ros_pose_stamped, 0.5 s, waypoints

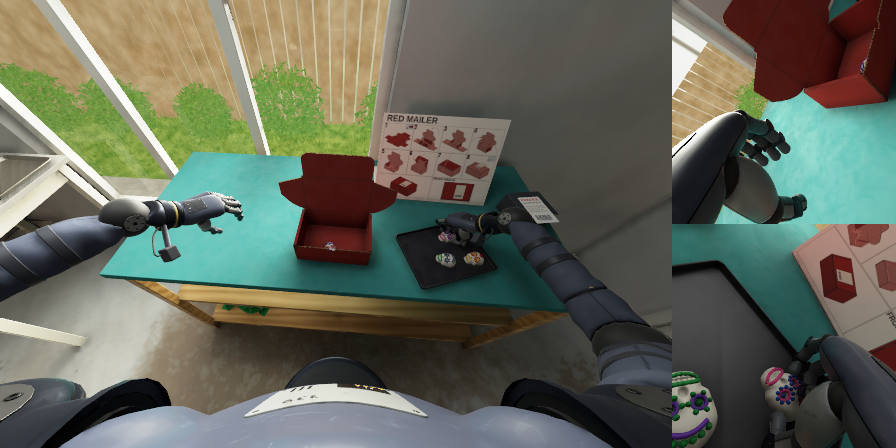R 556 -386 800, 0 0 -100, 83 55 0, 26, tips 17 18 106, 17 75 107, 6 44 71, -10 40 64, -22 39 58. L 501 299 955, 31 -3 -95, -61 76 -23, 47, tips 15 -16 125, 21 -78 125, 4 -78 126, -13 -78 122, -27 -80 109. Base. Head 0 53. Camera 123 1 1448, 61 0 -80, 0 -100 0
right_pose: {position: {x: 0.5561, y: -0.3864, z: 0.8001}, orientation: {x: 0.472, y: 0.882, z: -0.001, w: 0.000}}
right_gripper: {position: 0.0258}
right_thumb: {thumb_x: 0.0168, thumb_y: 0.0185, thumb_z: 0.1064}
right_index: {index_x: 0.0166, index_y: 0.0749, index_z: 0.1072}
right_middle: {middle_x: 0.0063, middle_y: 0.0436, middle_z: 0.0714}
right_ring: {ring_x: -0.0098, ring_y: 0.0401, ring_z: 0.0639}
right_little: {little_x: -0.0215, little_y: 0.0393, little_z: 0.0579}
left_pose: {position: {x: 0.5015, y: 0.2986, z: 0.9550}, orientation: {x: -0.338, y: 0.928, z: -0.070, w: 0.142}}
left_gripper: {position: 0.0469}
left_thumb: {thumb_x: 0.0148, thumb_y: -0.0157, thumb_z: 0.1247}
left_index: {index_x: 0.0206, index_y: -0.0777, index_z: 0.1252}
left_middle: {middle_x: 0.0043, middle_y: -0.0775, middle_z: 0.1256}
left_ring: {ring_x: -0.0127, ring_y: -0.0780, ring_z: 0.1215}
left_little: {little_x: -0.0272, little_y: -0.0800, little_z: 0.1092}
base: {forward: 0.0000, left: 0.0000, turn_left: 0.000}
head: {pan: 0.000, tilt: 0.921}

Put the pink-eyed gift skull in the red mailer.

right_pose: {position: {x: 0.5559, y: -0.3861, z: 0.8177}, orientation: {x: 0.472, y: 0.882, z: -0.002, w: -0.002}}
right_gripper: {position: 0.0100}
right_thumb: {thumb_x: 0.0165, thumb_y: 0.0223, thumb_z: 0.1054}
right_index: {index_x: 0.0172, index_y: 0.0711, index_z: 0.1065}
right_middle: {middle_x: 0.0063, middle_y: 0.0437, middle_z: 0.0657}
right_ring: {ring_x: -0.0098, ring_y: 0.0400, ring_z: 0.0597}
right_little: {little_x: -0.0209, little_y: 0.0397, little_z: 0.0539}
left_pose: {position: {x: 0.5021, y: 0.2982, z: 0.9549}, orientation: {x: -0.338, y: 0.928, z: -0.069, w: 0.142}}
left_gripper: {position: 0.0471}
left_thumb: {thumb_x: 0.0149, thumb_y: -0.0155, thumb_z: 0.1247}
left_index: {index_x: 0.0206, index_y: -0.0778, index_z: 0.1252}
left_middle: {middle_x: 0.0043, middle_y: -0.0776, middle_z: 0.1255}
left_ring: {ring_x: -0.0127, ring_y: -0.0782, ring_z: 0.1215}
left_little: {little_x: -0.0272, little_y: -0.0802, little_z: 0.1091}
